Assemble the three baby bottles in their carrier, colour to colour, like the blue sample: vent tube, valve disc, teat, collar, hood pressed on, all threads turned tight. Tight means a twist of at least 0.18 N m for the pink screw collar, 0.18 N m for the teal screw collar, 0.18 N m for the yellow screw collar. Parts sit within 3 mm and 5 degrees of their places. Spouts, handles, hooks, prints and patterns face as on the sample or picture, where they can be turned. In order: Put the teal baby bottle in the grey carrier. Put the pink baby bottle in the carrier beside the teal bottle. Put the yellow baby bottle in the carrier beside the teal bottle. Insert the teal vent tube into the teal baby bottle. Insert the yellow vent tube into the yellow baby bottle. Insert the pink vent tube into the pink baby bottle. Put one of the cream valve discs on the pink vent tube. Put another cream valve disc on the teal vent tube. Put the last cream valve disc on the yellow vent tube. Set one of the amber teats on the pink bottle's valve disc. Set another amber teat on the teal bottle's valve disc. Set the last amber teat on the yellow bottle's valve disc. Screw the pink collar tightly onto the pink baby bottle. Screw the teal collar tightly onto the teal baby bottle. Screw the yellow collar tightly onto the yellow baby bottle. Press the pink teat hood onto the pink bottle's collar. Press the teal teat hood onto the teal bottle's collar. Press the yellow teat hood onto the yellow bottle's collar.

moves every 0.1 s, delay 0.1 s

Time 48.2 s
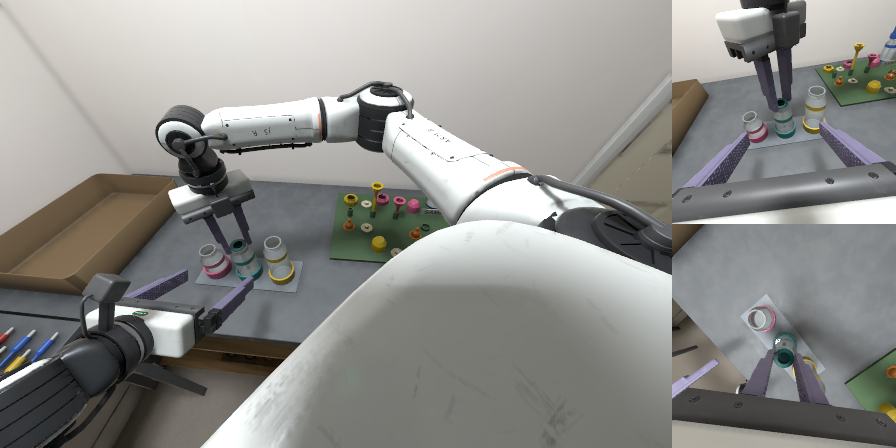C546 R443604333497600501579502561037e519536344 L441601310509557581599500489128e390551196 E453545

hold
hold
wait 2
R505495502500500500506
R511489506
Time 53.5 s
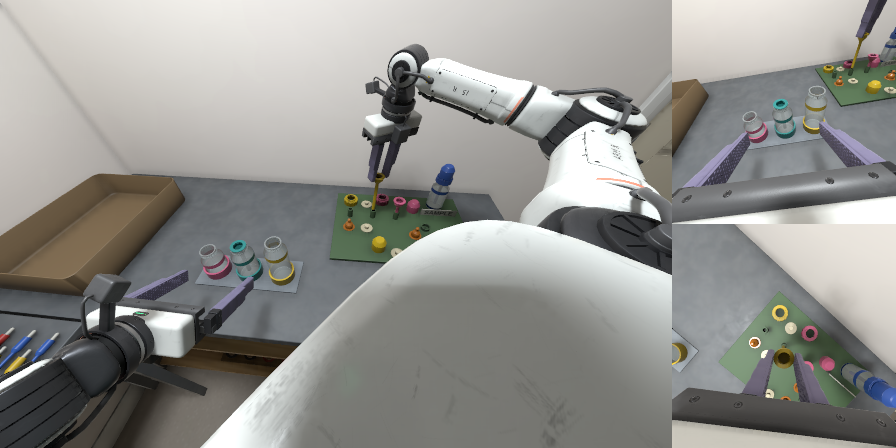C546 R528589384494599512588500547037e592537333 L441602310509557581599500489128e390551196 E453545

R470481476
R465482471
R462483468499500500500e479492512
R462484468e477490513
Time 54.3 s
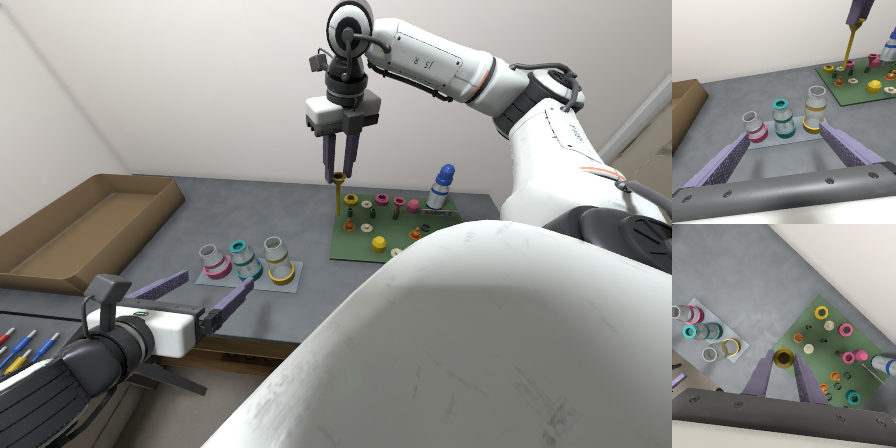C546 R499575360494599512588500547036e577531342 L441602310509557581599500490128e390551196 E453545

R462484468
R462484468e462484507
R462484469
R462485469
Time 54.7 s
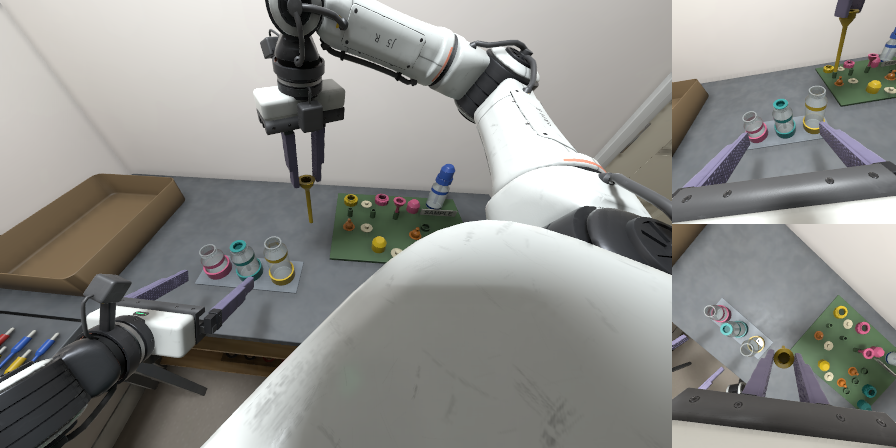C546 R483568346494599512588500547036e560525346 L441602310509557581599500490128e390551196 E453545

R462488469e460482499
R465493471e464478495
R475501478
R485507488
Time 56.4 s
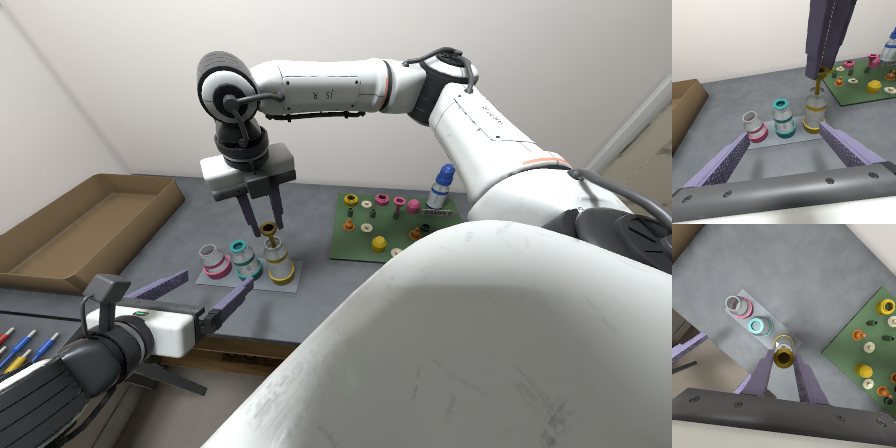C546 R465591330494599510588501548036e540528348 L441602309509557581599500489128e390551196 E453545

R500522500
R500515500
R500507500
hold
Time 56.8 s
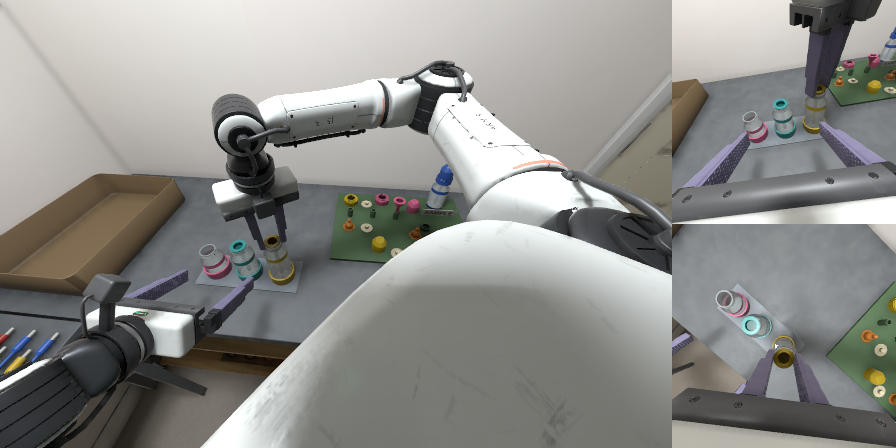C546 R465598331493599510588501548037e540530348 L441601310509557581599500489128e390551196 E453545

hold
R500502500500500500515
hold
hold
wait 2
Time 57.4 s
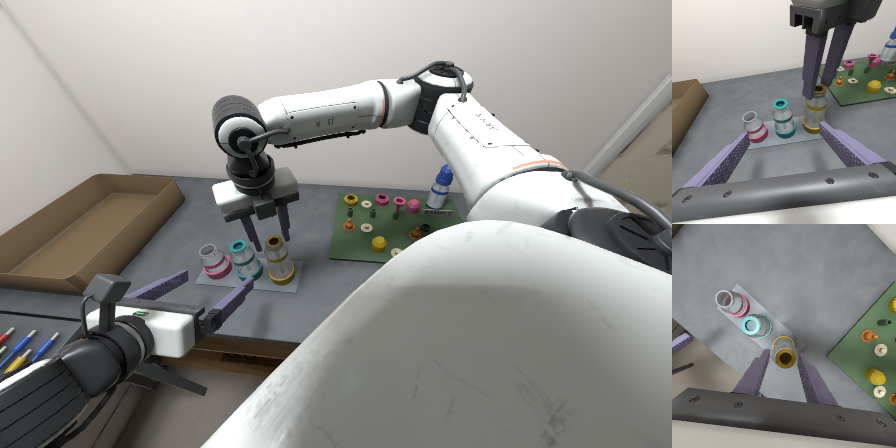C546 R465598331493599511588501548051e540531348 L441602310509557581599500489128e390551196 E453545

hold
hold
hold
hold
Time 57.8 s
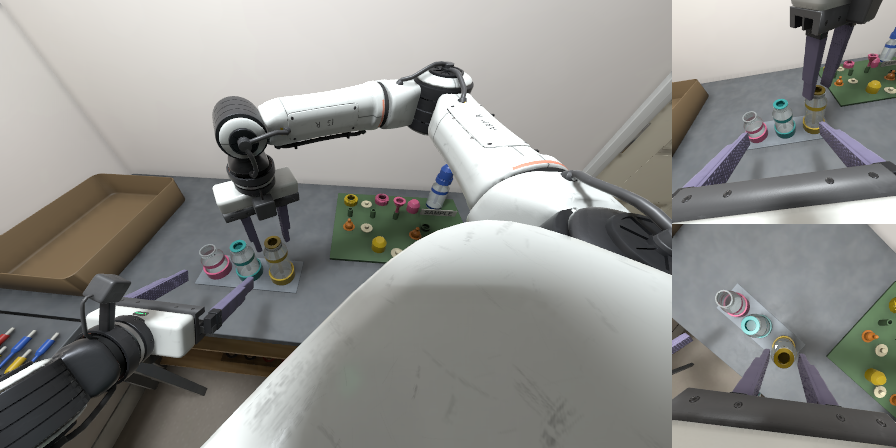C546 R465598331493599511588501548052e541531348 L441601310509557581599500489128e390551196 E453545

R503492502500500500505
R509486505499501500500
R522487514
R535493523499502499500
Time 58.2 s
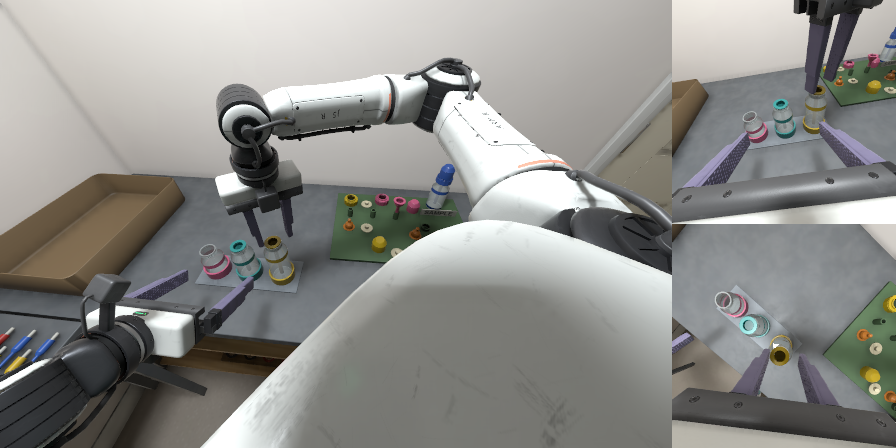C546 R470594334493599510588501547057e547530348 L441601310509557582599500489128e390551196 E453545

R543499527498503499500
R546504528498503499500
R547507529499502498500
R546508529499503498500
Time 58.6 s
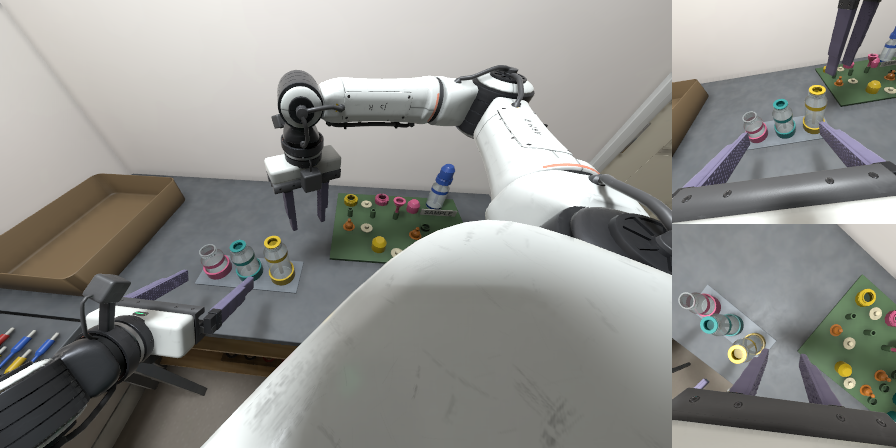C546 R487595344495600508590501544057e562532347 L441601310509557581599500489128e390551196 E453545

R546508529498503499500
R546508529498503499500
R546508529499503498500
R546508529499503498500
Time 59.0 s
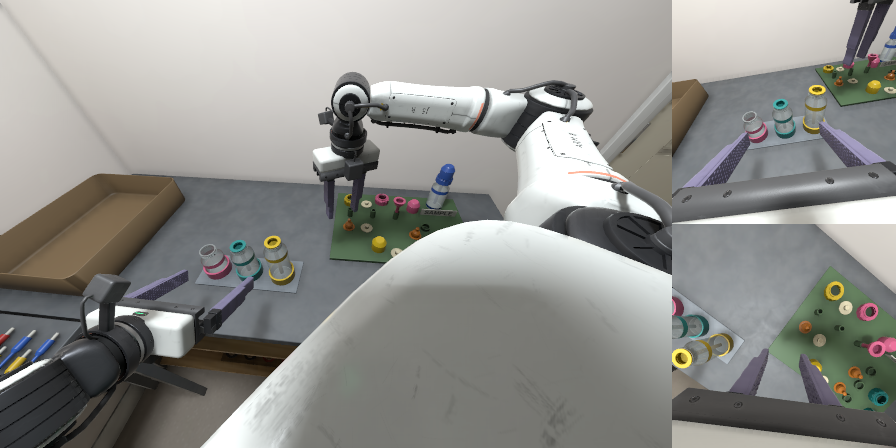C546 R509599359497600505592501539057e584536339 L441601310509557581599500489128e390551196 E453545

R546508529499503499500
R546508529499502499500
R546508529499502499500
R545508529499503499500
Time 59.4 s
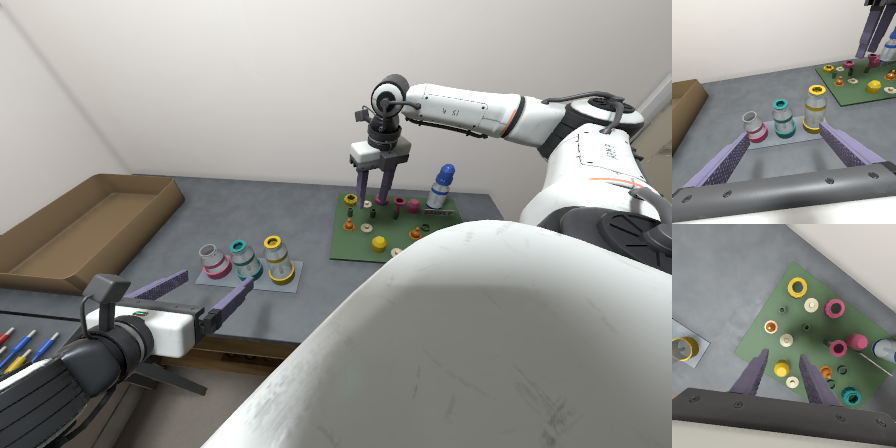C546 R529602372498600503593501536057e595538331 L441601310509557581599500489128e390551196 E453545

R544508529499503499500
R542509527499503499500
R533510520499502499500
R521509513
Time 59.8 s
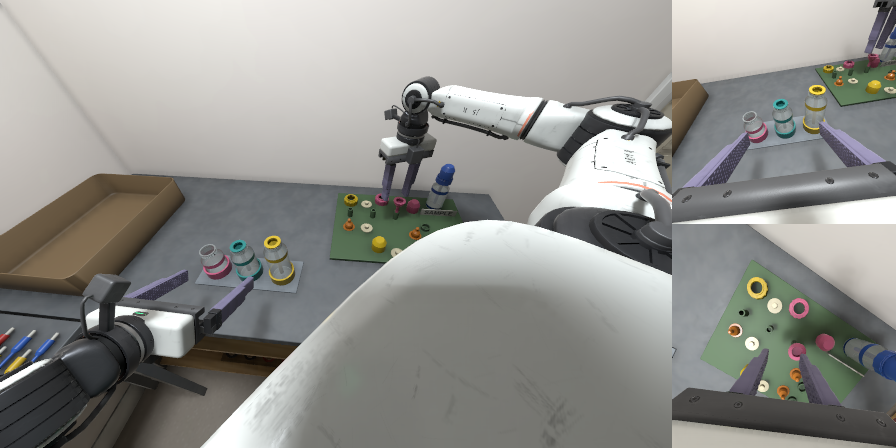C546 R547606383499600500595501532057e599538328 L441601310509557581599500489128e390551196 E453545

R510505506
R503502502
hold
R499500500500501499500
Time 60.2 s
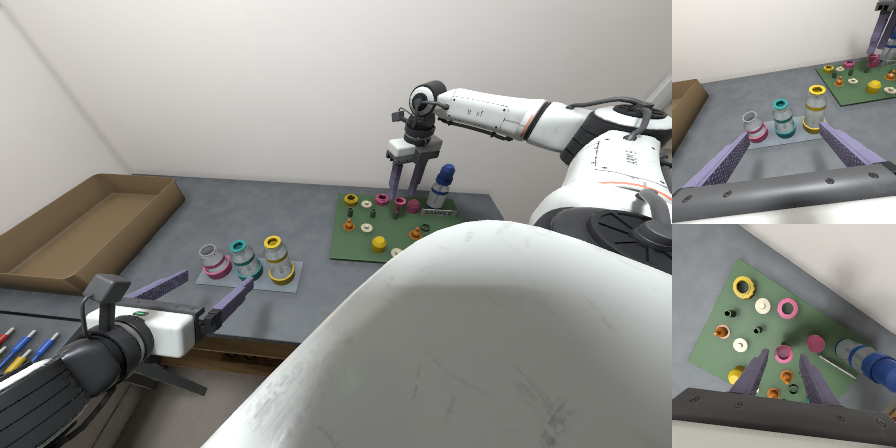C546 R549608385499600501595501532057e599538328 L441602310509557581599500489128e390551196 E453545

hold
R500499500500500500500
hold
R500500500
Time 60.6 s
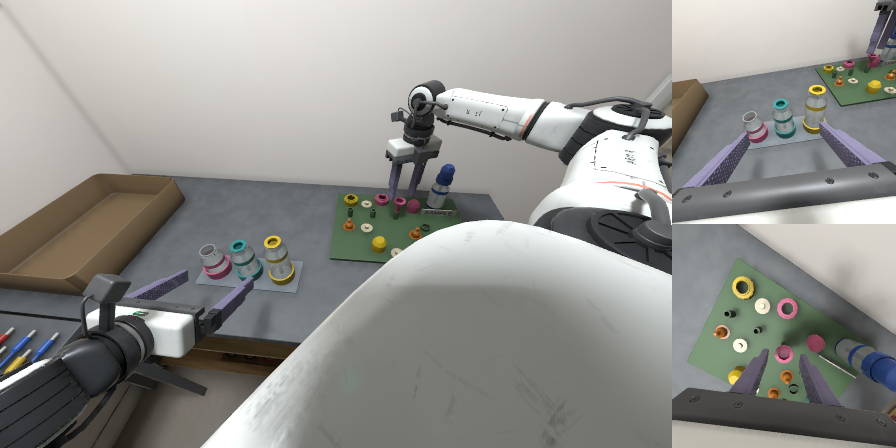C546 R549607385500600500595500532057e599538328 L441602310509557581599500489128e390551196 E453545

R500501500
R500506500
R500511500
R500512500
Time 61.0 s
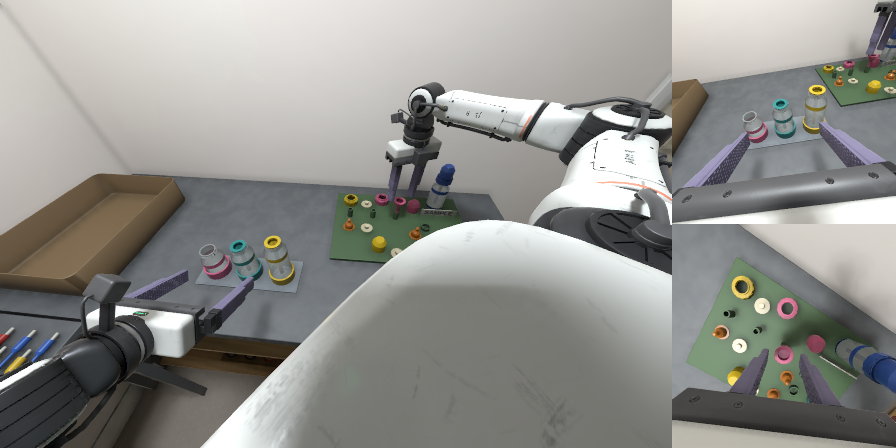C546 R549610385500600500595500532057e599538328 L441602310509557581599500489128e390551196 E453545

R500510500
R500506500
hold
hold
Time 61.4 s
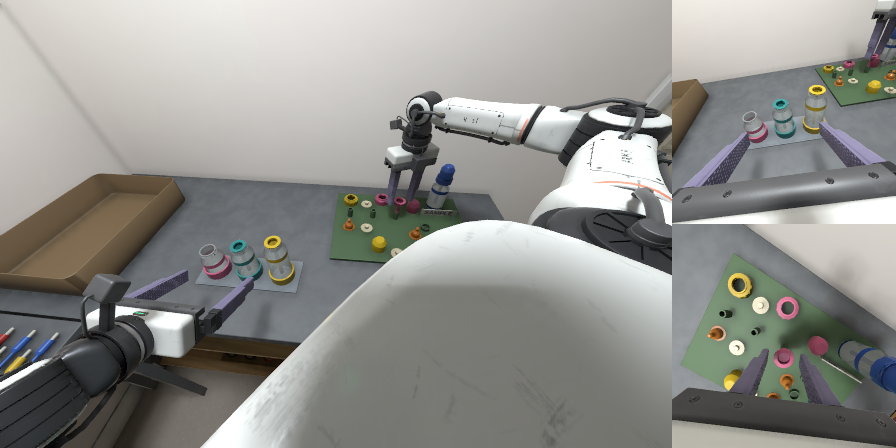C546 R549613385500600500595500532057e599538328 L441602310509557581599500489128e390551196 E453545

hold
R500500500500500500478
hold
hold
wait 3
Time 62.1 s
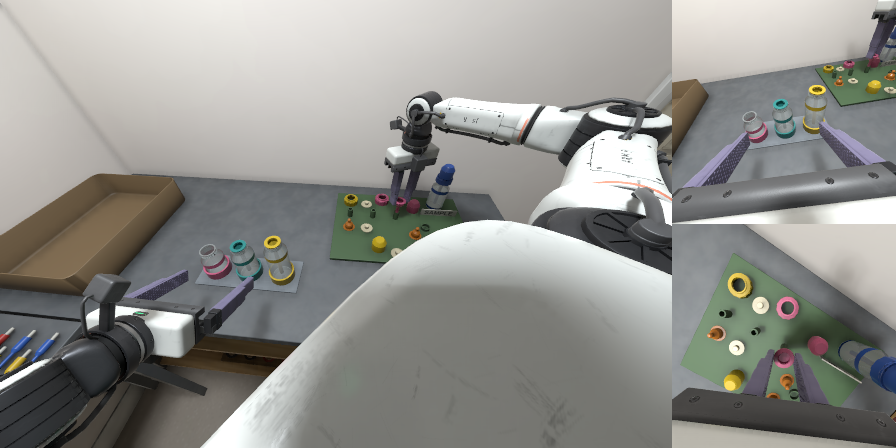C546 R549613385500600501595500532036e599538328 L441602310509557581599500489128e390551196 E453545

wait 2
R500490500500500500497
R499480500
R498472499
R493469497500499500500
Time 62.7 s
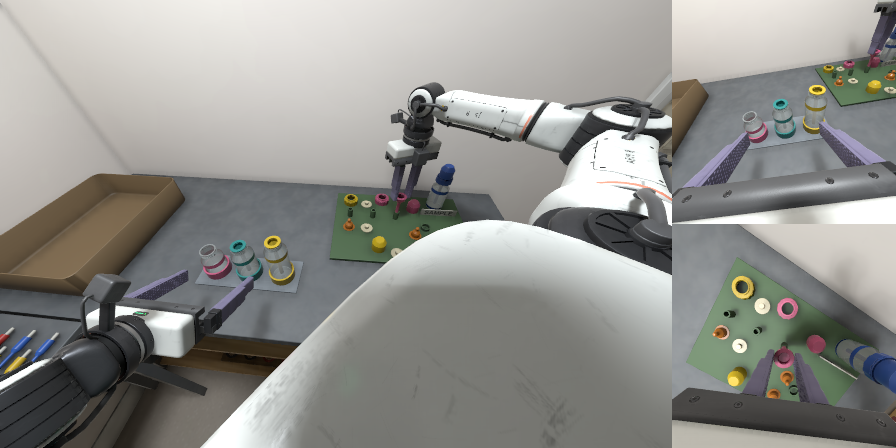C546 R549605385500600501595500532036e599538328 L441602310509557581599500489128e390551196 E453545

R479473492500498500500
R464481487500497500500
R454489483499497500500
R449495480499496500500
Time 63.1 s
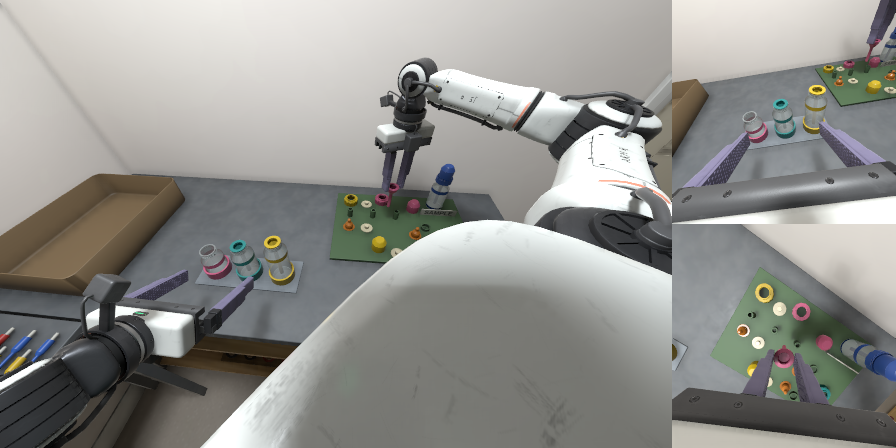C546 R535596379499600501594500535036e594537332 L441602310509557581599500489128e390551196 E453545

R448497480500496500500
R448497480500496500500
R448496480500496500500e467497518
R448496480500496500500e465495517
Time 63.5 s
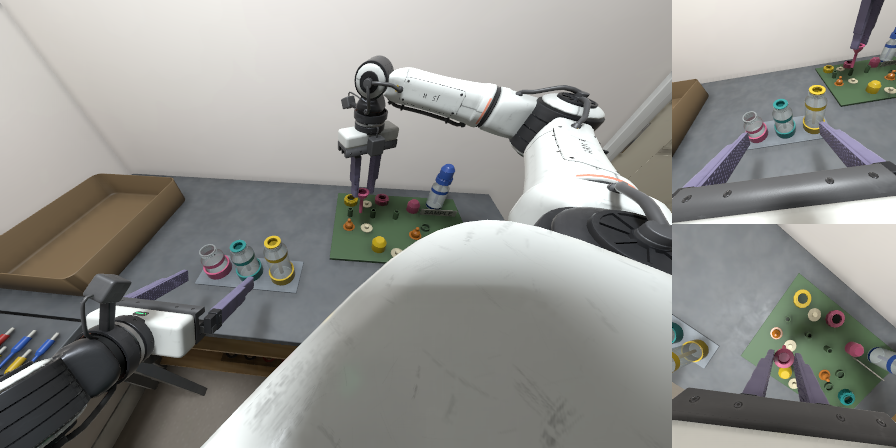C546 R515595371500600501591500540036e585537338 L441602310509557581599500490128e390551196 E453545

R448496480500496501500e462496516
R448497480499496501500e461497514
R448496481499496501500
R448495481500496500500
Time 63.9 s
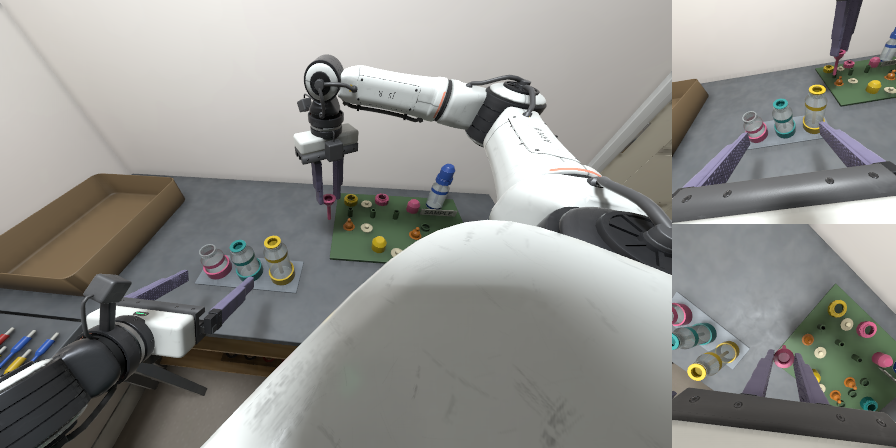C546 R493593362500600500589500546036e568535345 L441601310509557581599500490128e390551196 E453545

R448496480500495500500
R448497480500495501500
R448497480500496501500
R448496480500496501500
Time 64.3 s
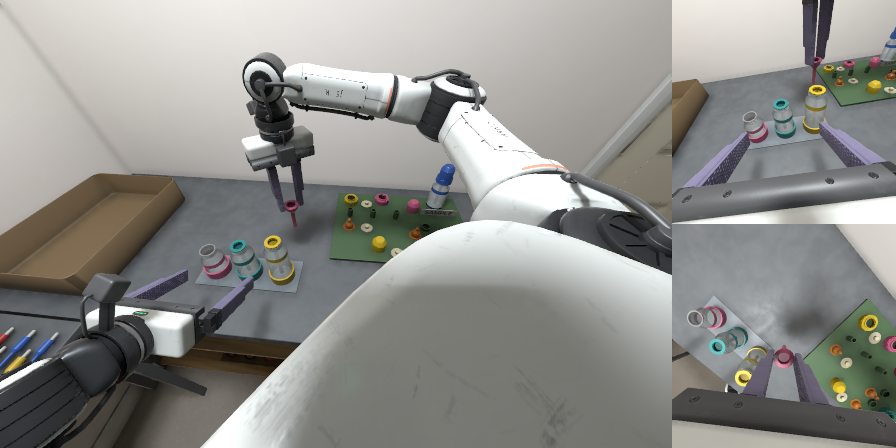C546 R470592353500600500586500552036e547534349 L441601310509557581599500490128e390551196 E453545

R448496480500496501500
R448496480500496501500
R448496481501496501500
R448496481501496501500
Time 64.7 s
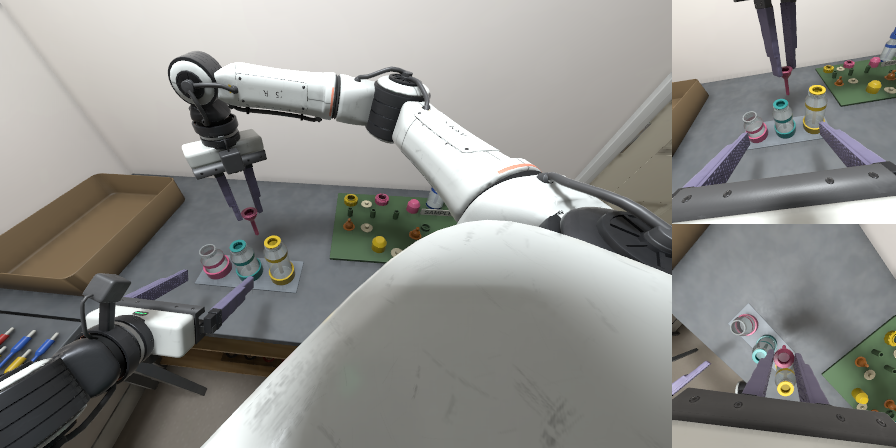C546 R447590344500600500582500557036e525533345 L441601310509557581599500490128e390551196 E453545

R449497480500496500500
R452498481500496500500
R463501486500497501500
R476504492
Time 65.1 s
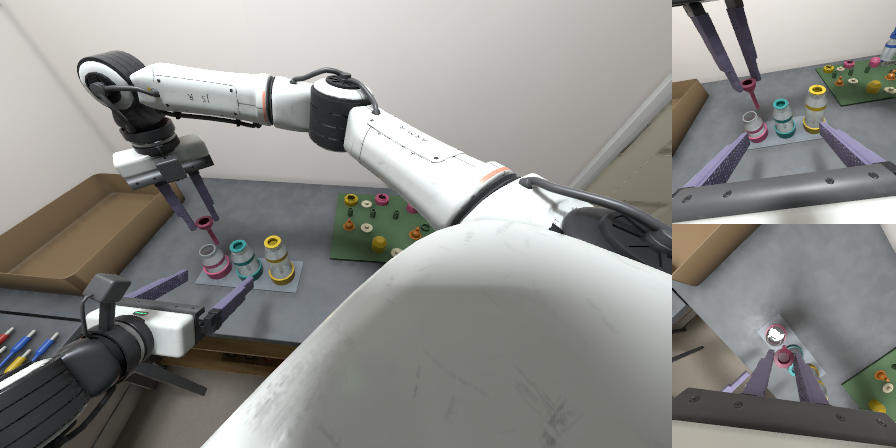C546 R425589335501600499579500562036e499531332 L441601310509557581599500490128e390551196 E453545

R488504497501499501500
hold
hold
hold
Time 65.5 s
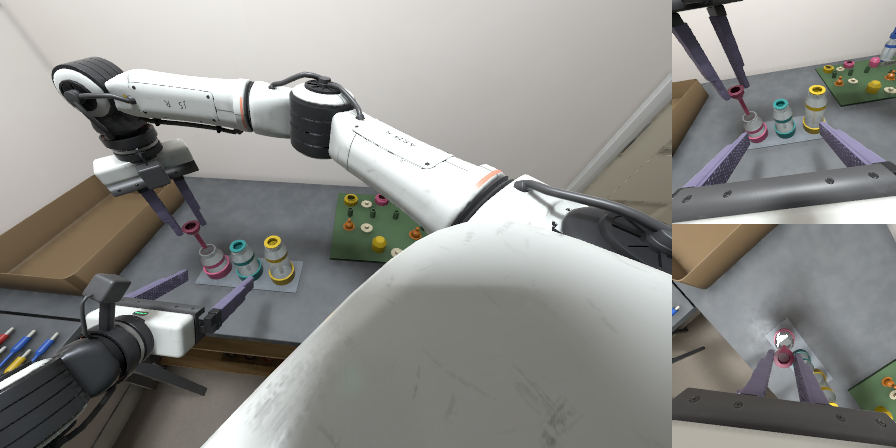C546 R421590334500600500578500563036e496531330 L441601310509557581599500489128e390551196 E453545

hold
R500507501500500501500
R500515501499500501500
R501526501499500501500
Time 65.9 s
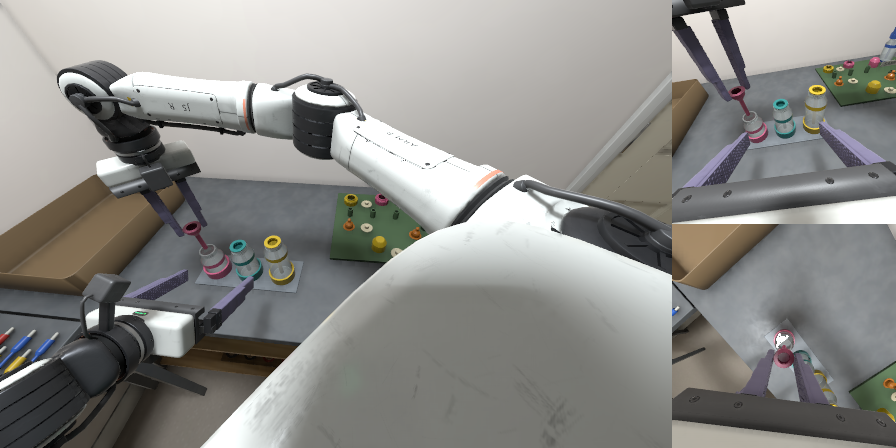C546 R421593334499600500578501563036e497533331 L441601310509557581599500489128e390551196 E453545

R501534501
R500534500
R499528500
R500521500
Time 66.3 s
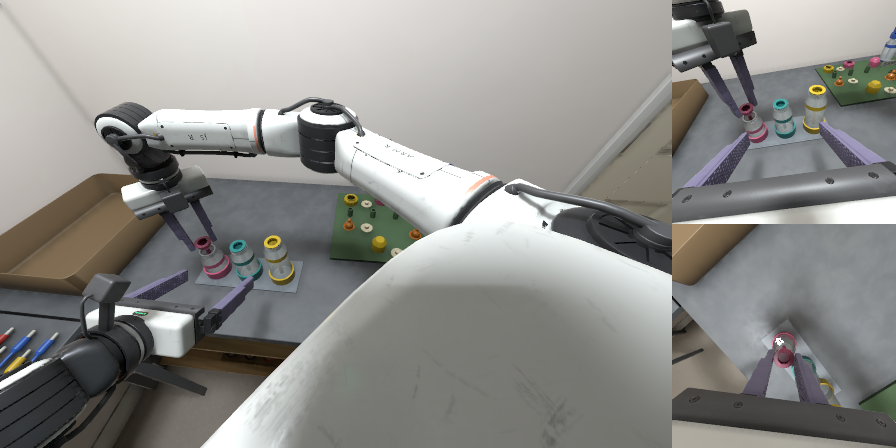C546 R422606335498600499578502563036e498539332 L441601310509557581599500489128e390551196 E453545

R500514500
R500506500
hold
hold
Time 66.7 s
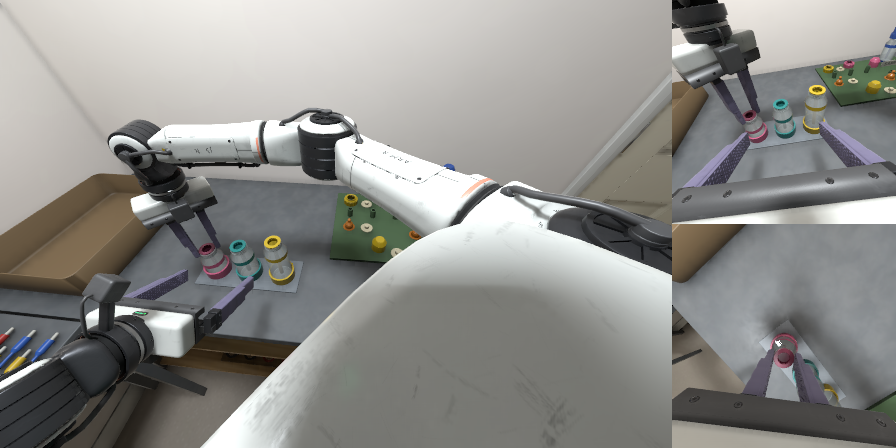C546 R421610335498600500578502563036e498542332 L441601310509557581599500489128e390551196 E453545

R500501500500500500515
hold
hold
hold
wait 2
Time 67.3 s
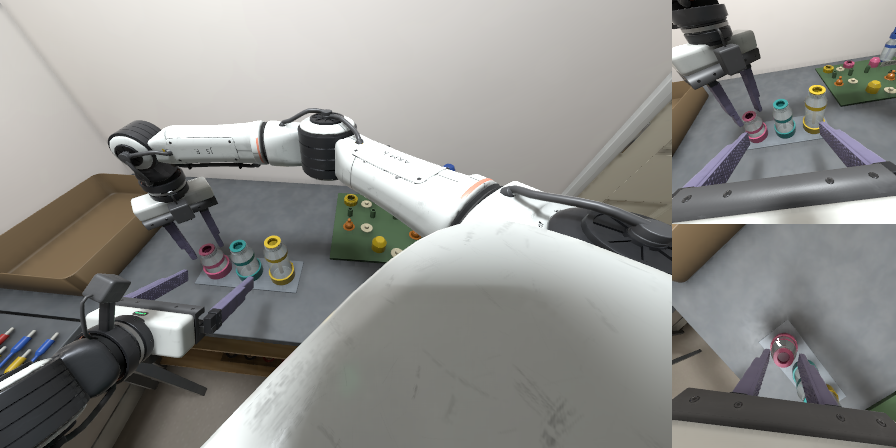C546 R422611335498600500578502563051e498542332 L441601310509557581599500489128e390551196 E453545

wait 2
R500491500
R502480501
R510471503
R521468507
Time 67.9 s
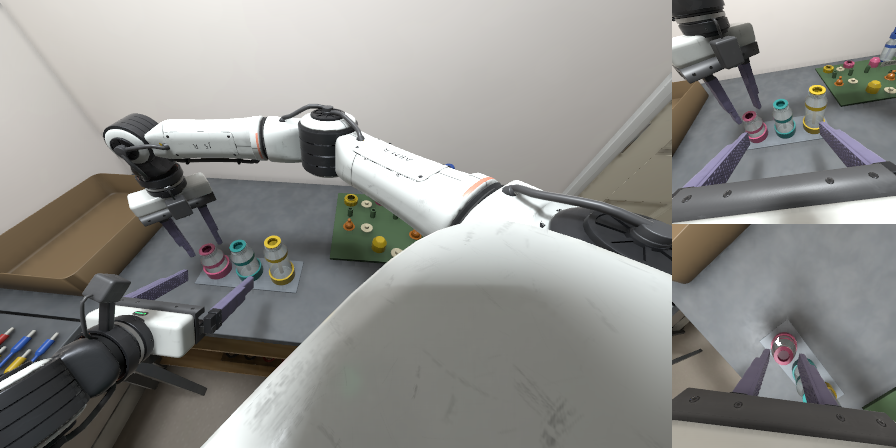C546 R422605335498600500578502563051e500538333 L441601310509557581599500489128e390551196 E453545

R533477512
R543490515e541492523
R548501517
R549509517
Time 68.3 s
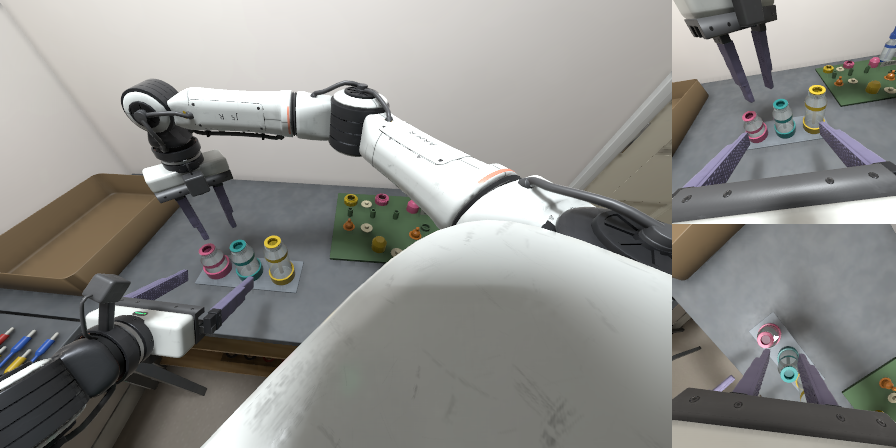C546 R435597340498600500578502563051e512535341 L441601310509557581599500489128e390551196 E453545

R549513517
R549514517
R548513517
R548513517
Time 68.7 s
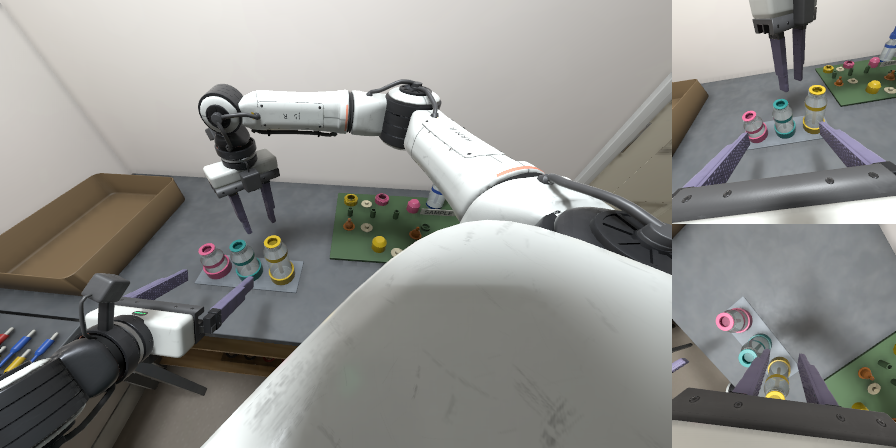C546 R456601347498600500578502563051e533537348 L441601310509557581599500489128e390551196 E453545

R548513517500500499500
R548513517
R548514516
R548513516500500499500
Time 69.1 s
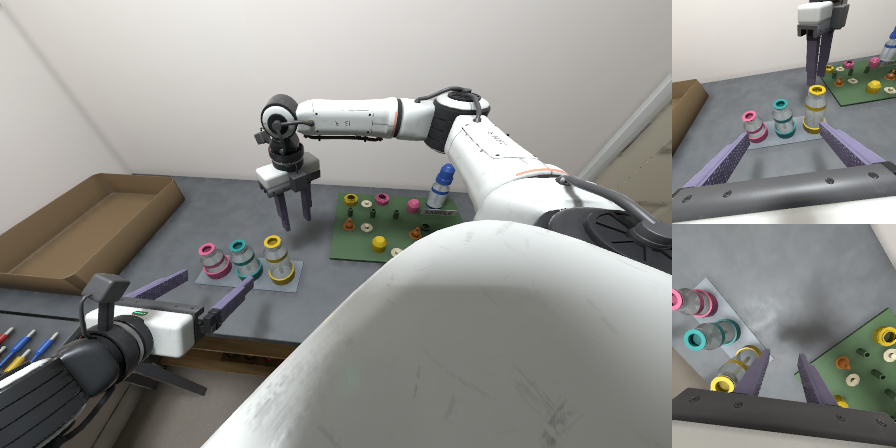C546 R480608356498600500578501563051e559540348 L441601310509557581599500489128e390551196 E453545

R548513517
R548513517
R548513517
R548513517500500499500
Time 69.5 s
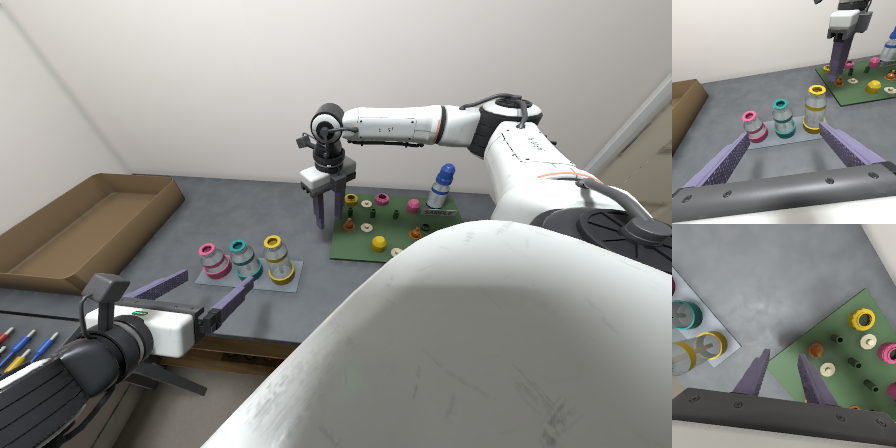C546 R501614363499600500578501563051e576541342 L441601310509557581599500489128e390551196 E453545

R546514516
R543514515
R533513511
R521511508
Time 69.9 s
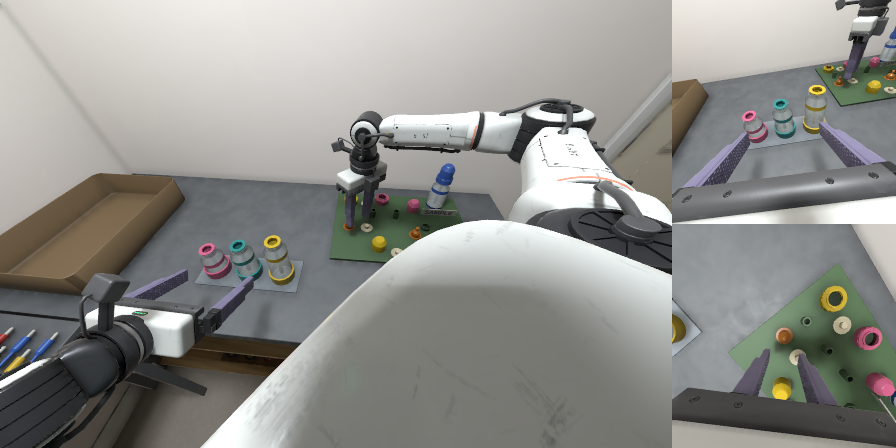C546 R520620370499600500578501563051e588540336 L441601310509557581599500489128e390551196 E453545

R510506504
hold
R500500500
hold
hold
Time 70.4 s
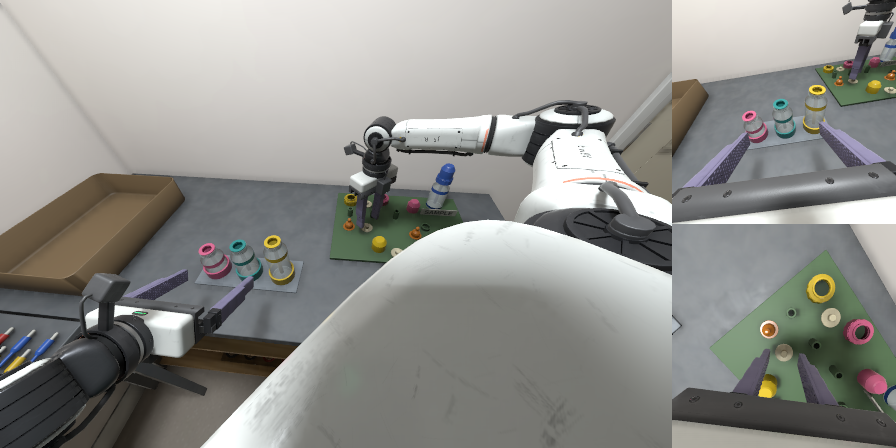C546 R524622372499600500578500563051e589540336 L441601310509557581599500489128e390551196 E453545

R500506500500500500475
R500512500
R500514499
R499512499501500500500
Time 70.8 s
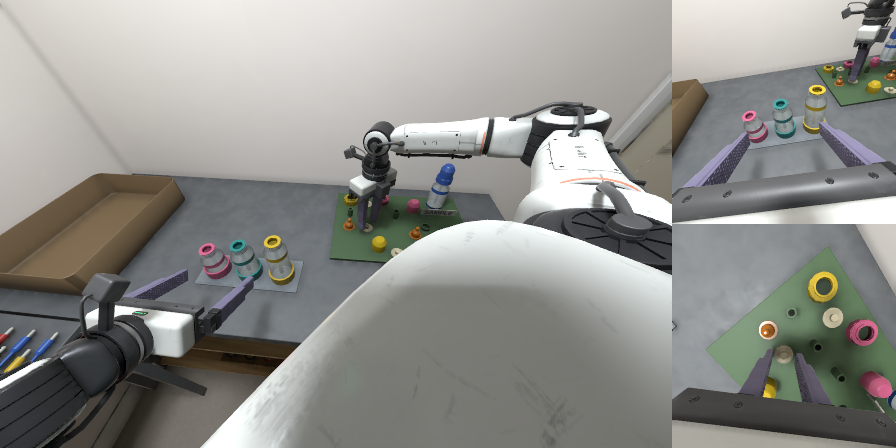C546 R524626372499600500578500563026e589541336 L441601310509557581599500489128e390551196 E453545

R500507500
hold
hold
R500500500
R500500500500500500484
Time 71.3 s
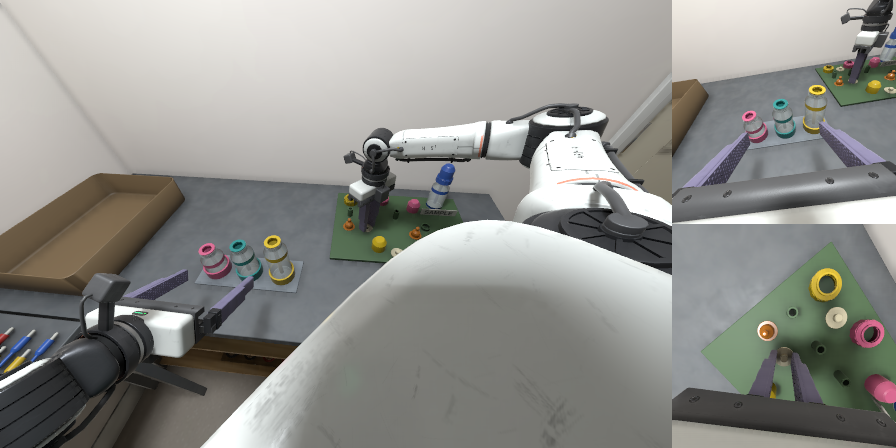C546 R524628372499600501578500563026e588541336 L441601310509557581599500489128e390551196 E453545

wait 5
R500500500500500500497
hold
hold
R499491500
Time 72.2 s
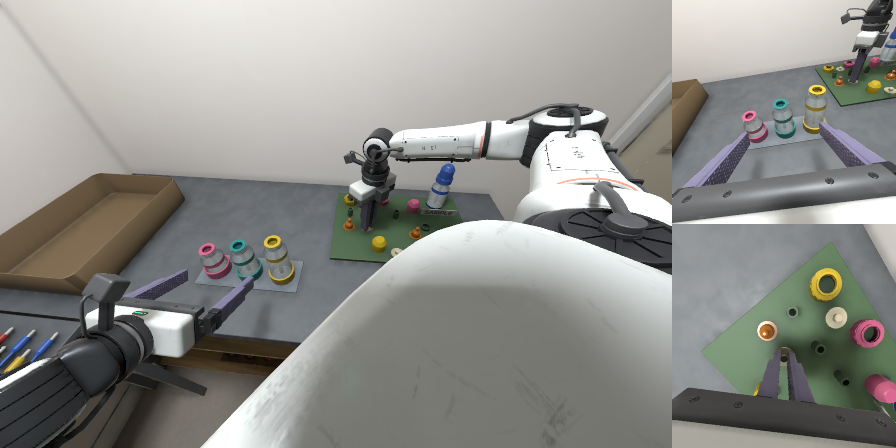C546 R524628372499600501578500563013e588541336 L441601310509557581599500489128e390551196 E453545

R496480499
R485472495
R473468490e486496510
R462472486e477496514
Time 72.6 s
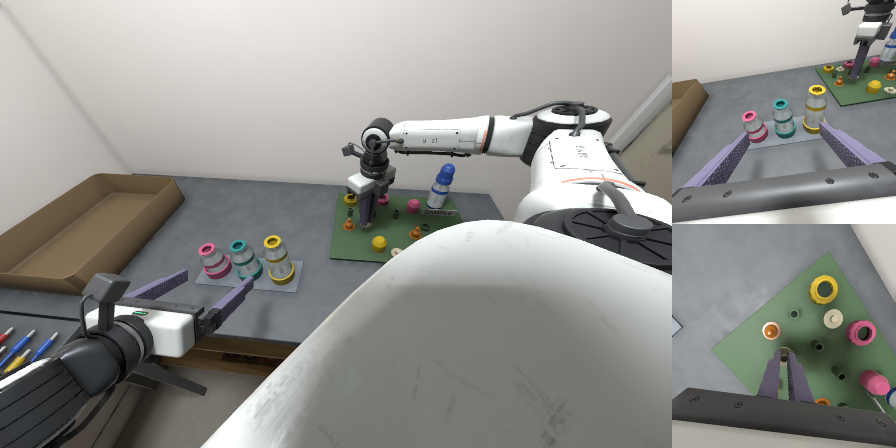C546 R520619370499600501578500563013e586540337 L441601310509557581599500489128e390551196 E453545

R456478485
R453485484
R451487483
R451489482
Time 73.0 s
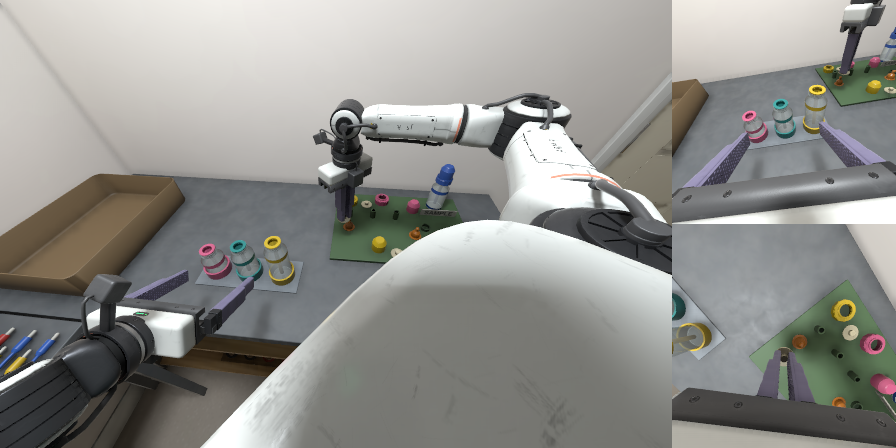C546 R501610363500600501578500563013e571540344 L441602310509557581599500490128e390551196 E453545

R451489483
R451489483e455495510
R451488483
R451488483
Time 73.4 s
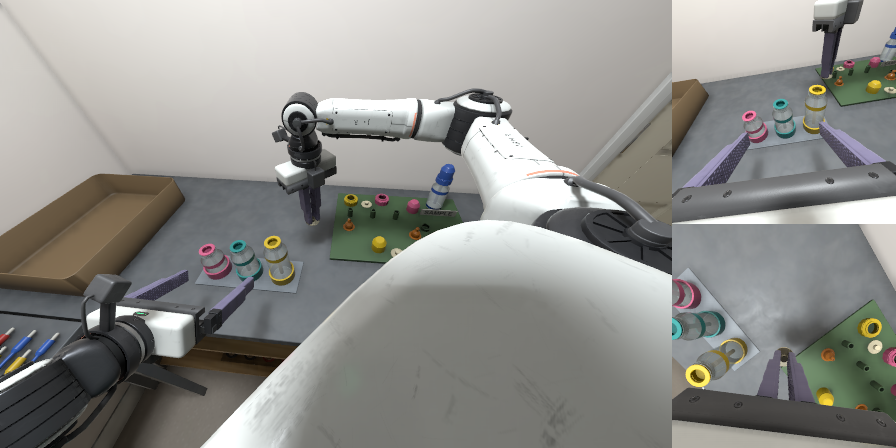C546 R479605355500600501578500563013e552538348 L441601310509557581599500490128e390551196 E453545

R451489483
R451489482
R451489482
R451489483
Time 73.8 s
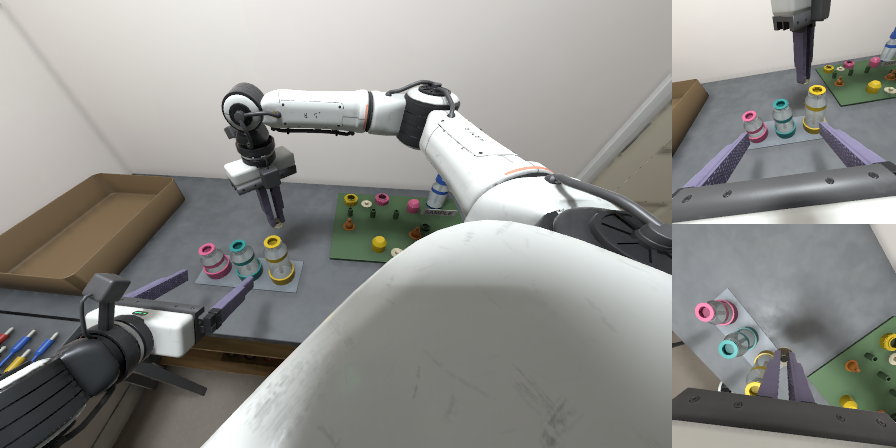C546 R460600348500600501578500563013e536537348 L441601310509557581599500490128e390551196 E453545

R451489483500500501500
R451490483
R452493483
R454502484
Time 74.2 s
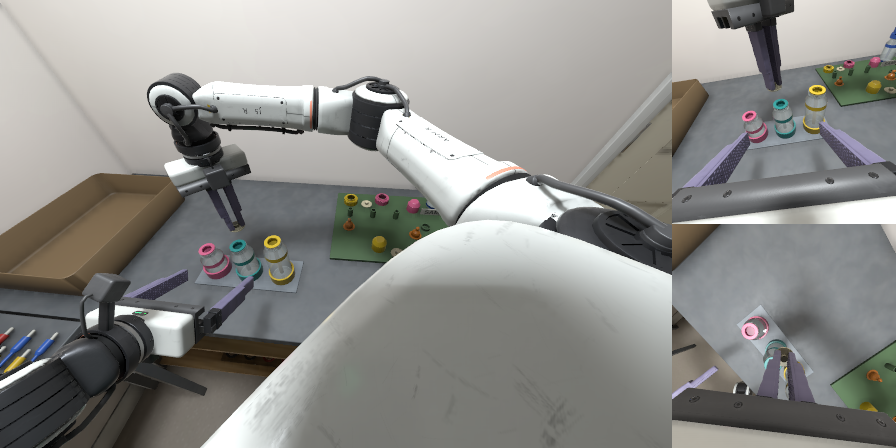C546 R439596341500600500578500562013e514535342 L441601310509557581599500490128e390551196 E453545

R459510486
R474517491
R488518497
R497512500
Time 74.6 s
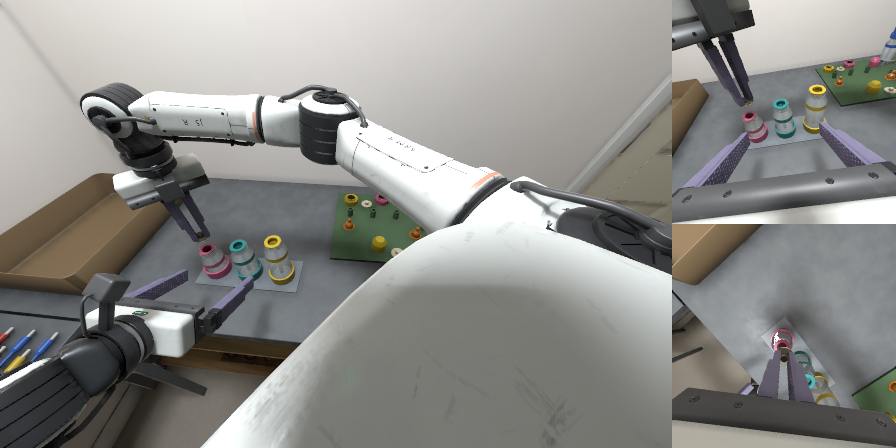C546 R423599334500600500578500563013e498536332 L441601310509557581599500490128e390551196 E453545

R499504500
hold
hold
hold
hold
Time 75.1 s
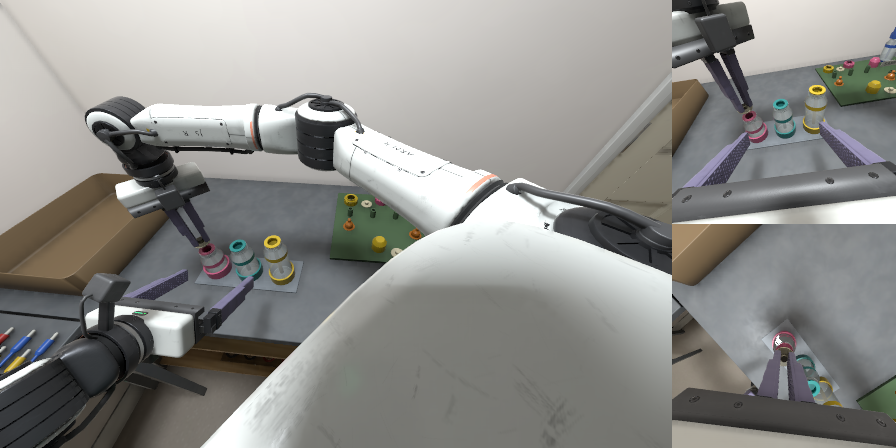C546 R421602334499600501578500563013e497537331 L441601310509557581599500489128e390551196 E453545

hold
R500508500
R500515501501500501500
R500516501
R500511501
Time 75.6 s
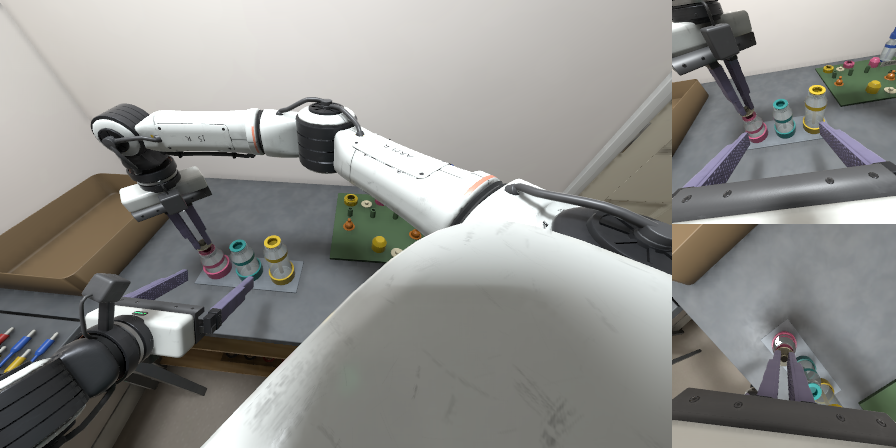C546 R421606334498600501578500563013e498540332 L441601310509557581599500489128e390551196 E453545

R500507500
hold
R500500500
hold
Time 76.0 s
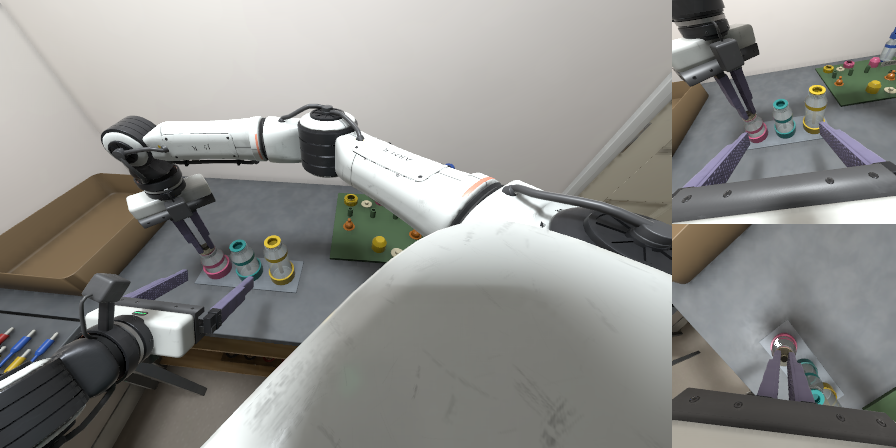C546 R421608334498600502578500563013e498540332 L441601310509557581599500489128e390551196 E453545

R500499500500500500514
hold
R500500500
hold
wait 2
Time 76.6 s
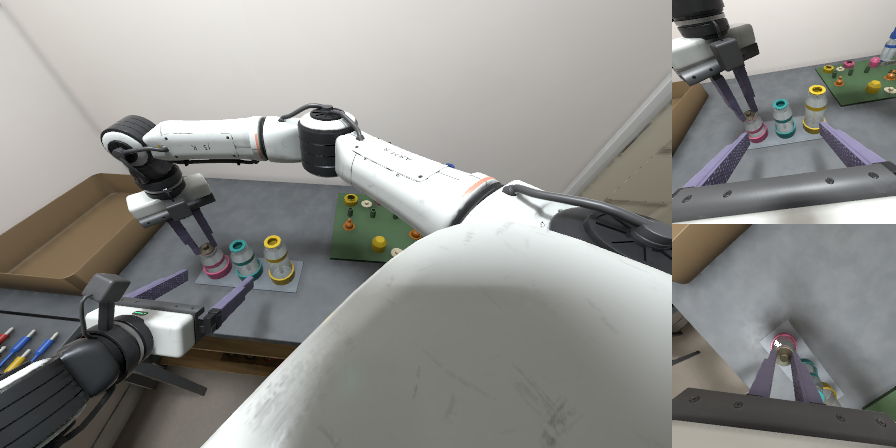C546 R421608334498600501578500563027e498540332 L441601310509557581599500489128e390551196 E453545

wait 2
R500490500500500500515
R502478501
R508467504
R517463509
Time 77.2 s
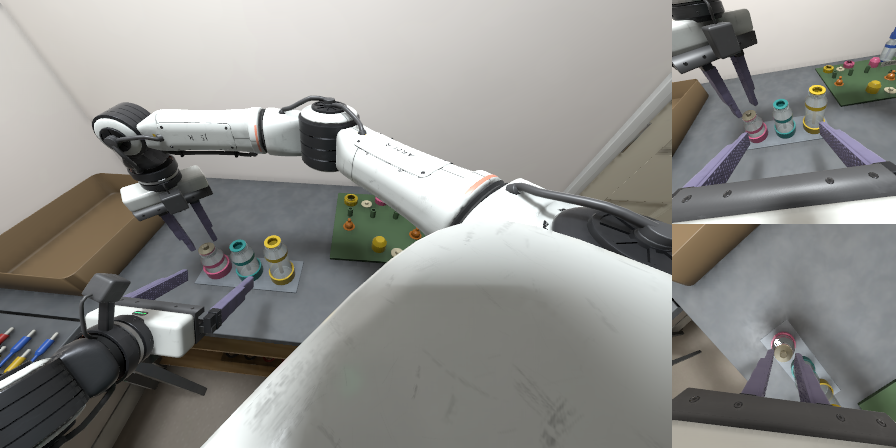C546 R423600335498600502578500563042e499536333 L441601310509557581599500489128e390551196 E453545

R530473515
R541488520
R547502521
R551509519
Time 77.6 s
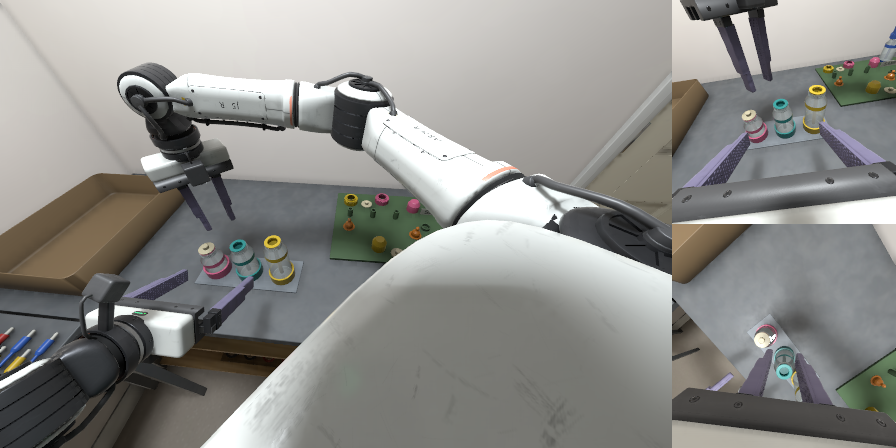C546 R436593342498600502578501563042e510533340 L441601310509557581599500489128e390551196 E453545

R553512513
R553512509499500499500
R554513506e552503508
R554513504
